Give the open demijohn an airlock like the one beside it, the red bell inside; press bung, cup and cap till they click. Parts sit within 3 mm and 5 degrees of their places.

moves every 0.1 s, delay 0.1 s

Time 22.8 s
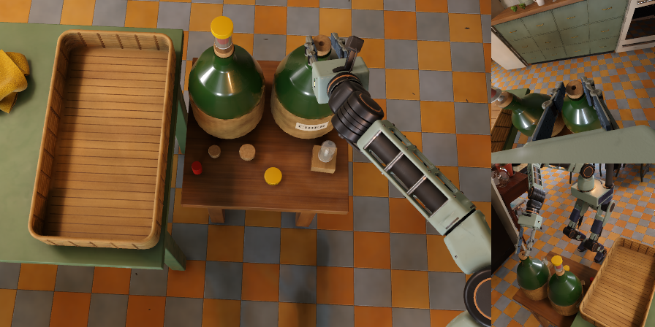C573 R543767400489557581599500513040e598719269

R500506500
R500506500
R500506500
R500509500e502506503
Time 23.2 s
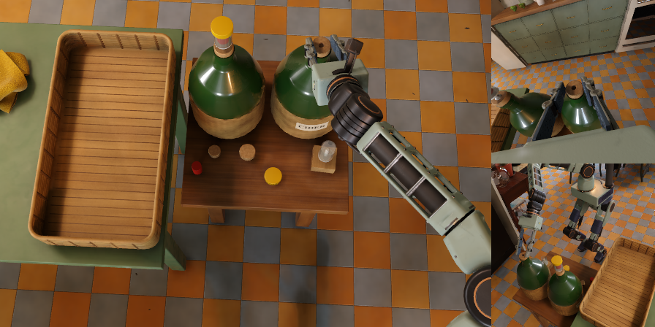C573 R544769400489557582599500513040e598719269

R500511501
R500514501
R500502502500500500500
R499501502498500500500
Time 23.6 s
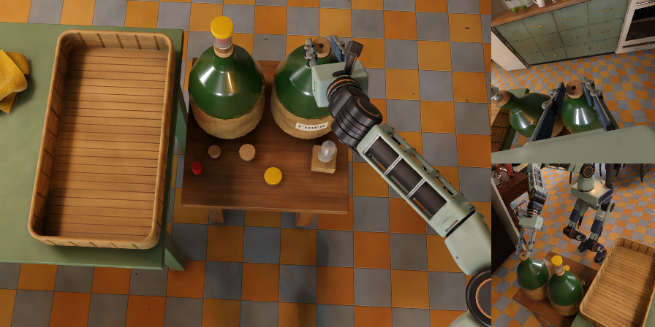C573 R544769400489555583599500514040e599720269

hold
hold
R499501501
hold
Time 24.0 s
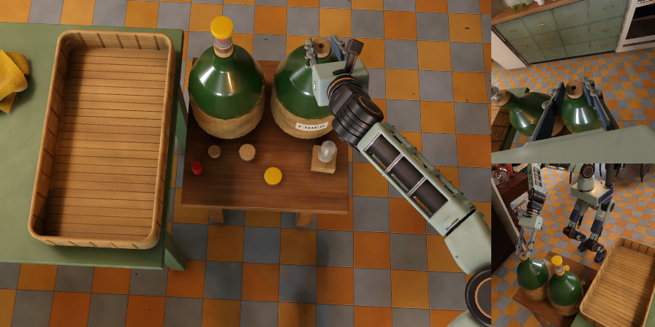C573 R544769400489557582599500514040e599720269

R499501501500500500518
hold
R499500500
hold
hold
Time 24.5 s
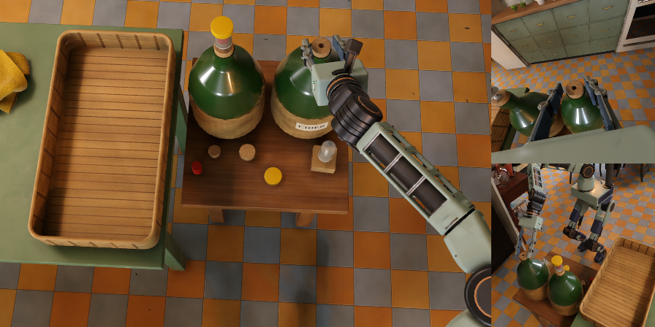C573 R543769400489557581599500514058e599720269

hold
R501494496
R502489491
R503487484499501500500
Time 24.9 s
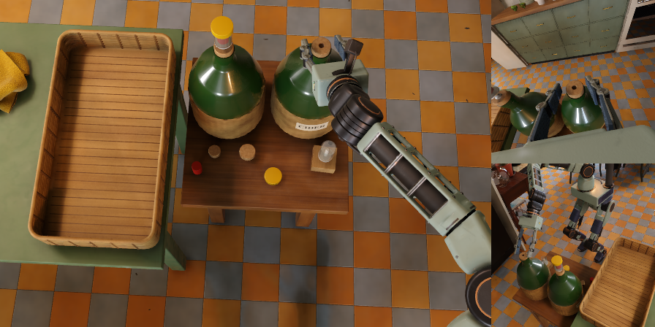C573 R544767399489557582599500514059e599718268

R504492478499502500504
R506506472500502500500
R508522468500503500500e517497483
R508534470499503500500
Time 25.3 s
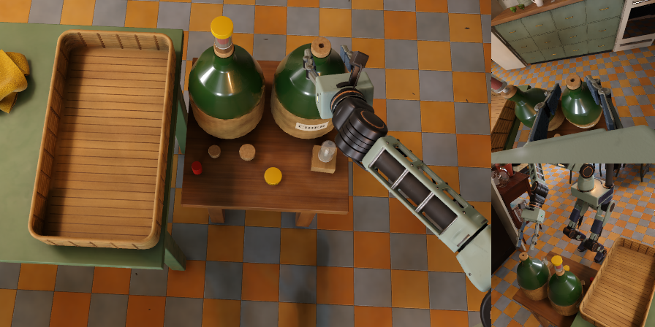C573 R546767388491557582599500511063e605713260

R508540472499503500500
R508544473500503500500
R507544475500503500500e517523499
R507546477499504500500e516528502
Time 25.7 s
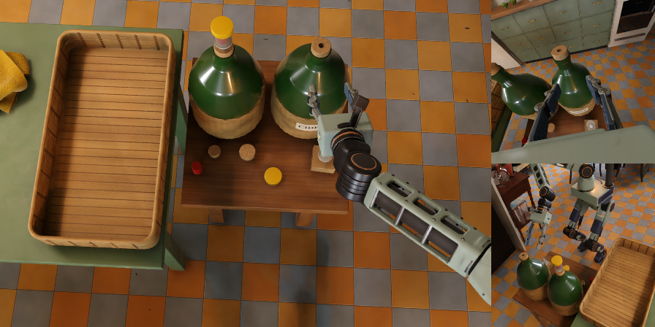C573 R549785375495557582600500506062e612720258

R506546479499503500500e514530503
R506547481500503500500
R505546483
R503543487499502500500
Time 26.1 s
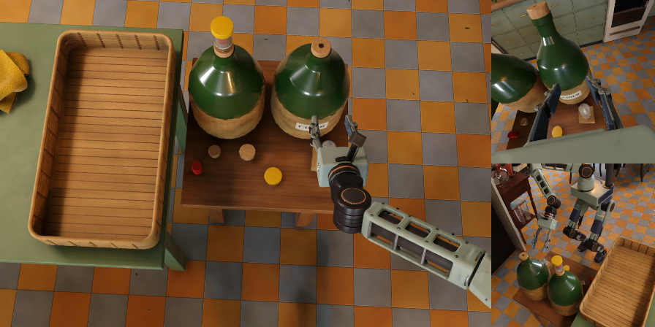C573 R552806366499557582600500501062e618735259

R503535492
R502526496
R500516498
R500508499
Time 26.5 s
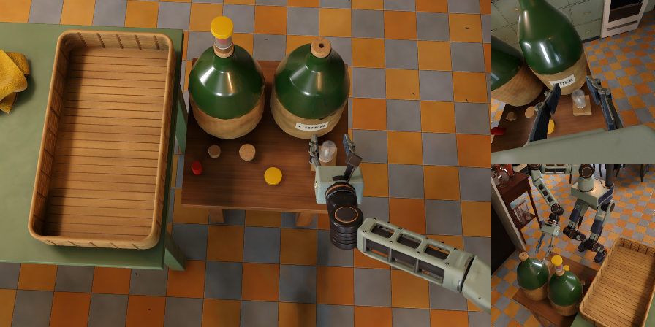C573 R553819363500558582600500500062e619743261

hold
hold
hold
R500505501
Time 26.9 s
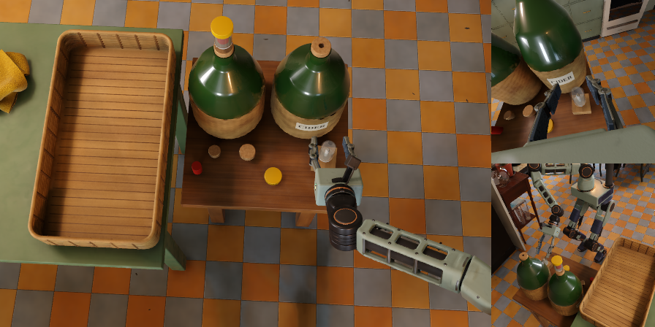C573 R553821362500558582600500500062e619743261

R501511501
R501520501
R501526501
R501526501
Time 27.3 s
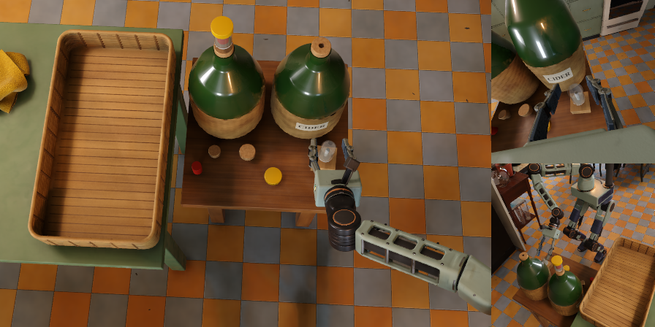C573 R553829363500558581600500500062e619750262

R501521500
R500514500
R500508500500500501463
R500504500
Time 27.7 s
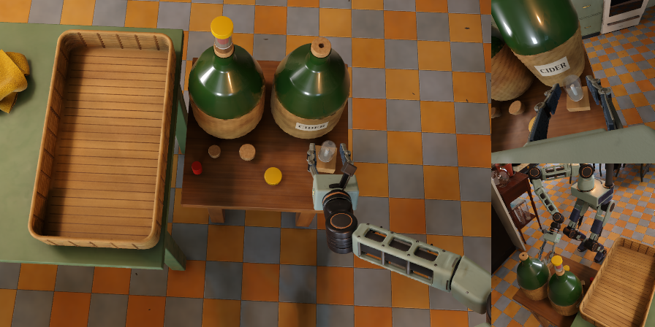C573 R553835363500558582600500500061e619755263

hold
R500501500
hold
hold
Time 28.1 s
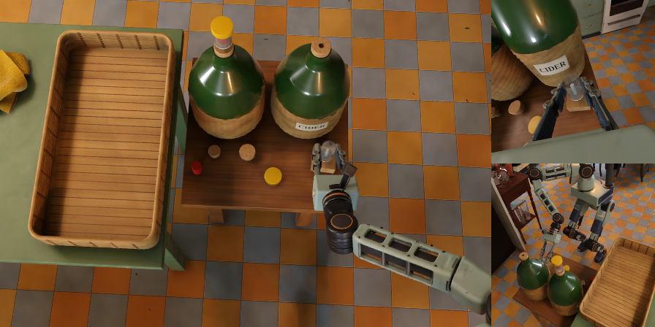C573 R554836363500558582600501500037e619756263

R500495500
R500489500500500499500
R500484500
R500480500
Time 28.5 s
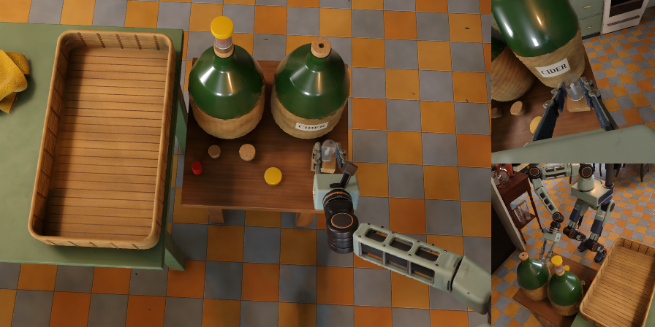C573 R553832363500558582600500500036e619752263

R500472501
R499462503e499473495
R498456506
R498452509
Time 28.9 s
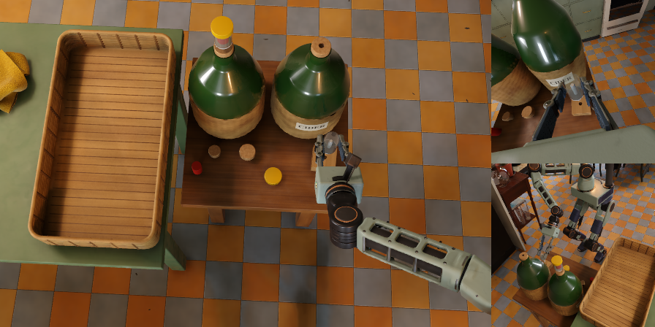C573 R553816364500558582600500500036e619740261

R497450511
R497452512499500500500
R497451515e488466495
R496452515e488471496
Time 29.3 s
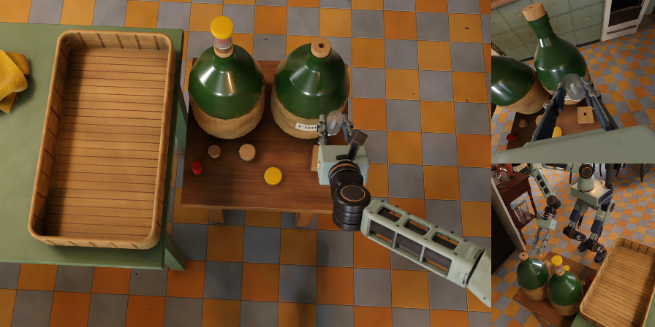C573 R552794370500559581600500500036e614723258

R497453516e486473496
R496452518e485475497
R496453518e484479499
R495454519e484483502
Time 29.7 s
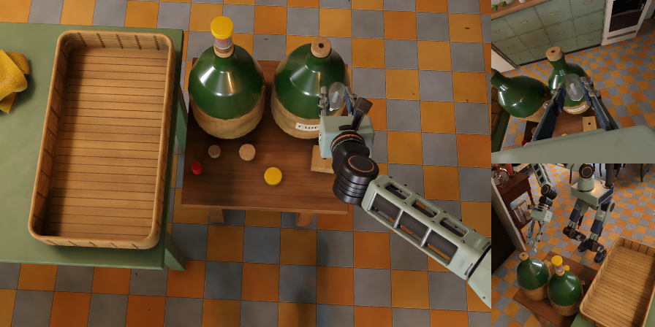C573 R550774378500559581600500500036e607713257

R495453521e484487504
R494454523e483491508
R493457526e481495513
R491463528e480500517
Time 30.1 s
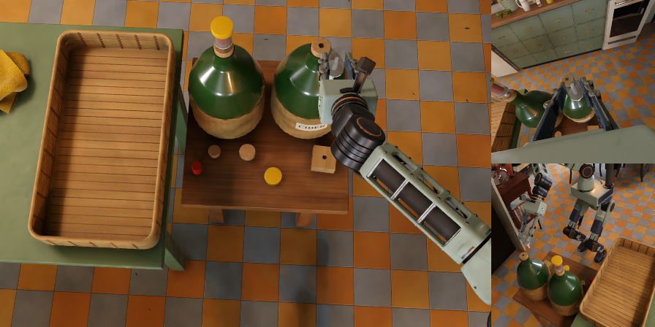C573 R548753388500559581600500500036e599708261

R490474530
R491485529502500500500
R493496520
R496502512
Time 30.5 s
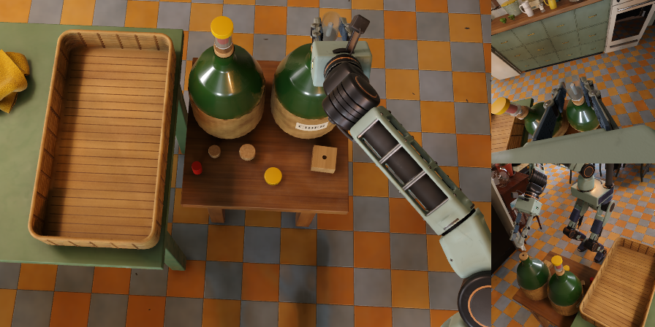C573 R544746399500558581600500500036e591711269

hold
R500502501
hold
hold
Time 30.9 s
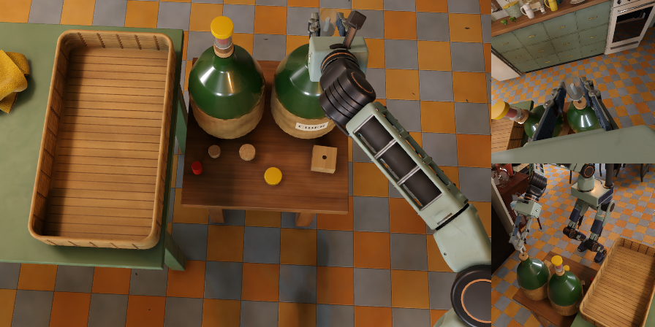C573 R543747401500557582600500500036e590712270

hold
R500502500
R500504500
R500506500
R500506500
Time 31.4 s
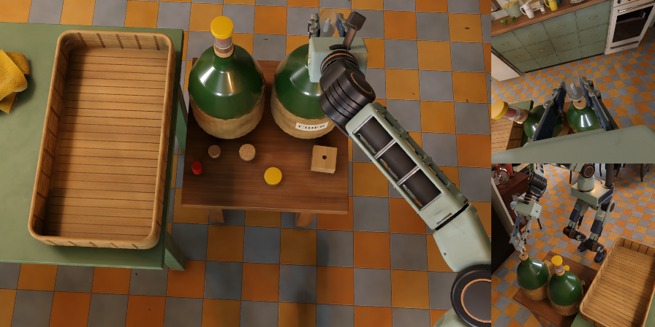C573 R543748401500558582600500500036e591712270

R500506500
R500505500
R500505500499500500500
R500506500
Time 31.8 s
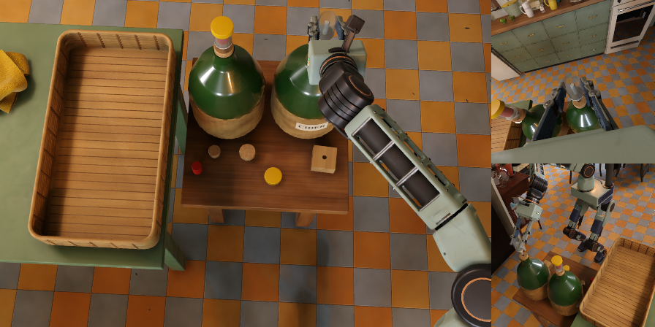C573 R543751401500558582600500500036e591713270

R500506500
R500506500
R500506500
R500507500
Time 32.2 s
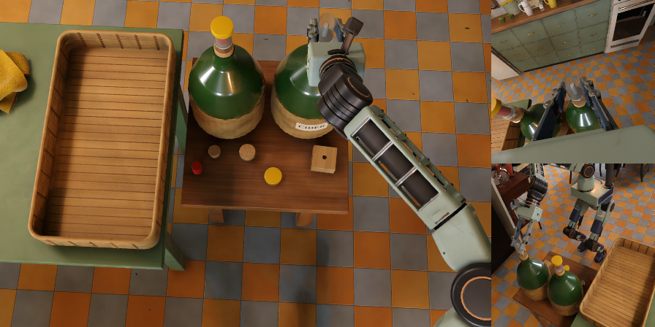C573 R543753401500558582600500500036e591713270

R500506500
R500505500
R500505500
R500505500
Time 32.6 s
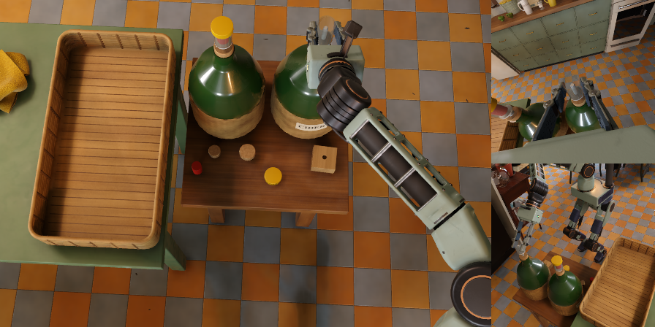C573 R543756401500558581600500500036e592714271

R500505500
R500505500
R500506500
R500506500
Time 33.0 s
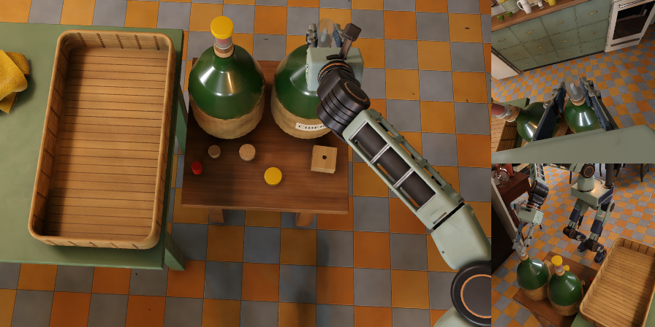C573 R543758401500558581600500500036e592715271

R500508500
R500511500
R500513500
R501516501
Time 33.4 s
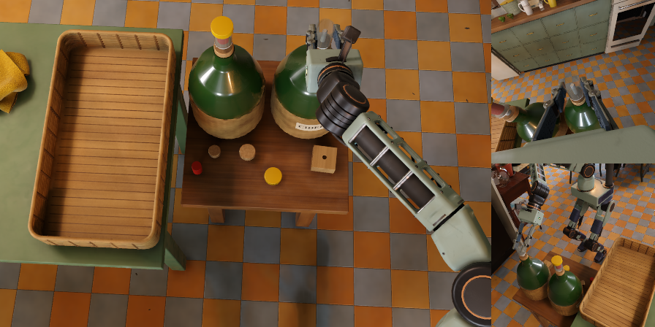C573 R543758400500557582600500500036e592715271

R501518501
R500520501
R500522501
R500525501
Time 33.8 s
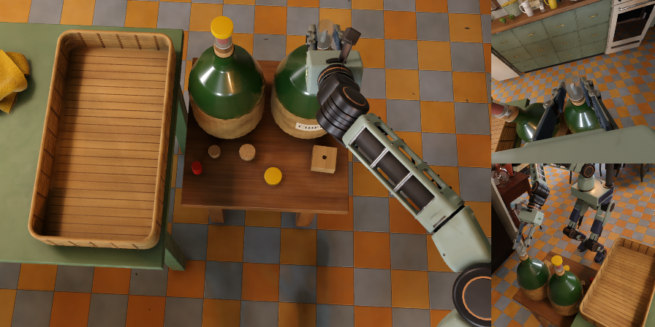C573 R543758401500556583600500500036e592715271

R500527501
R500503503499500500500
R500503502497500500500
hold
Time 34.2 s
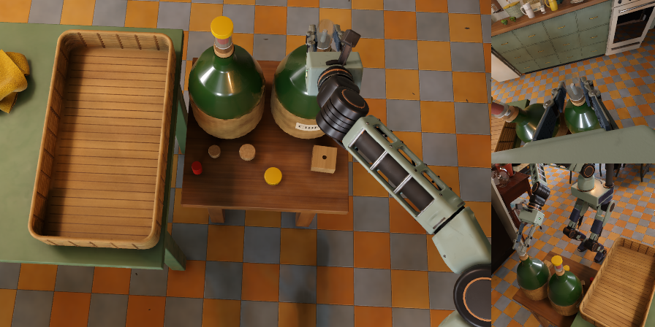C573 R543758401500556583600500500036e592714270

hold
hold
hold
R500502500498501500518
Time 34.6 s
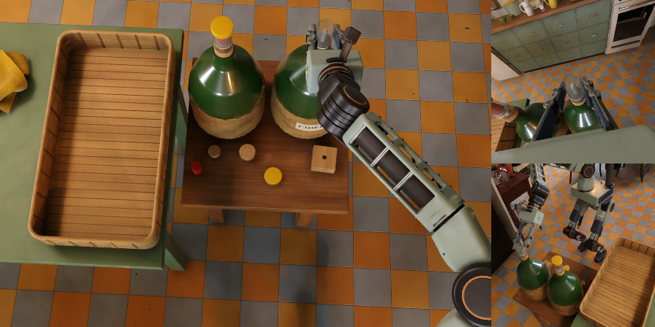C573 R543758401500556583600500500036e592714270

R500501499
R500500499499500500500
hold
hold
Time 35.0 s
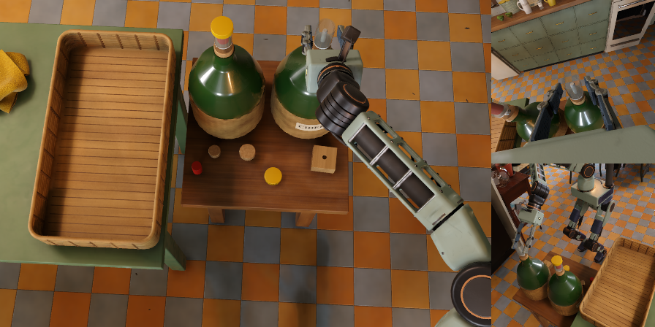C573 R543758400500558582600500500054e592714270

R500500501
hold
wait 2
R500495495
R500489490
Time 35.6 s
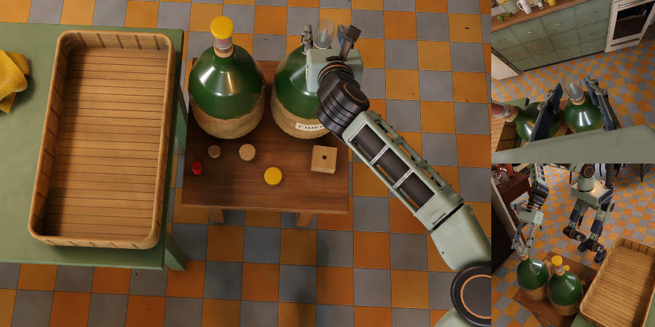C573 R543758400500558582600500500054e592713270

R500482483
R498481479499500500494
R491490475499497500500
R484504475500495500500e509493488
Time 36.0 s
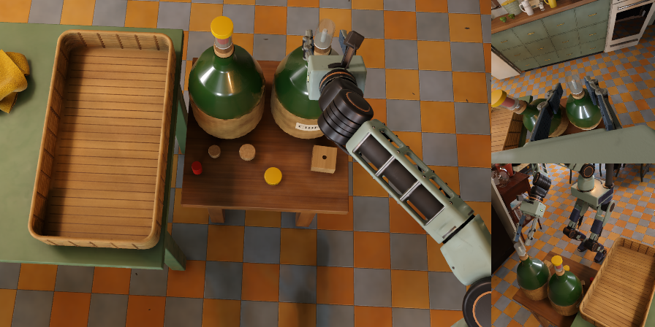C573 R542751391499558581600500502048e594707263

R477519476501493500500e509499493
R470529476500491500500e508504497
R467534478500491500500e506508502
R467536480500491500500e504511506
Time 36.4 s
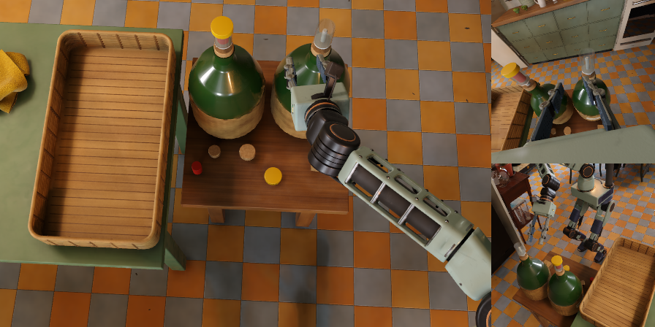C573 R530762381489557581599500513048e598708262

R467538482500491500500e503514510
R468538484501490500500e503518512
R468537485501490501500e502521514
R468538485500491501500e500524516
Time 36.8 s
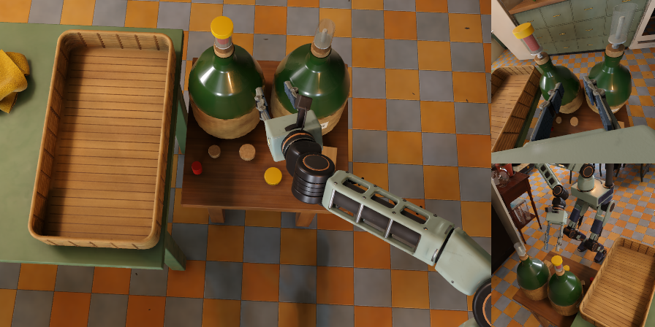C573 R515778373478556580596500527048e599716267

R468539485500491500500e499528517
R469538486500491500500e498530517
R470539486500491500500
R469539487500492501500
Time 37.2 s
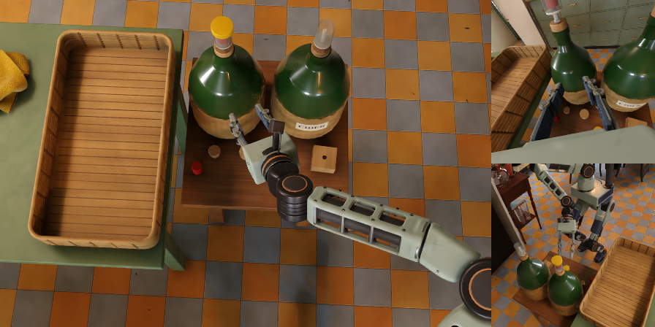C573 R501796366467556576592500540048e598729275

R470539487501492501500
R470541487501491501500
R470541488500491500500
R470540489500492500500
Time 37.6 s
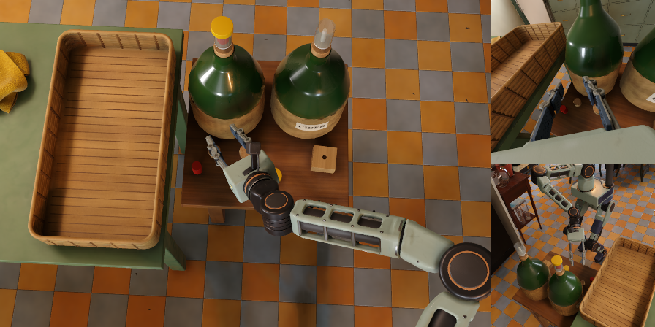C573 R488813361457555572586500551048e594744281

R469541489501493501500
R471540490501494501500
R477536492500495500500
R483531495500496500500
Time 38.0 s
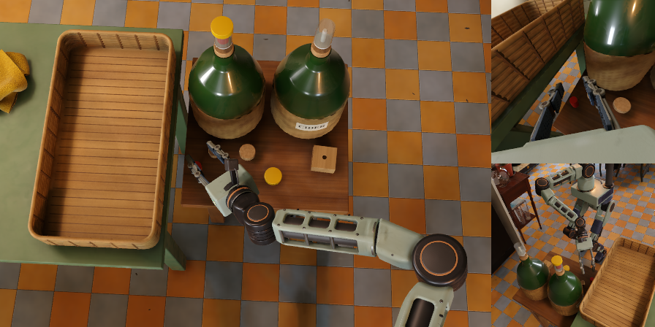C573 R475831357450554568581500559048e588760286

R490523497
R496515499
R499506499
hold
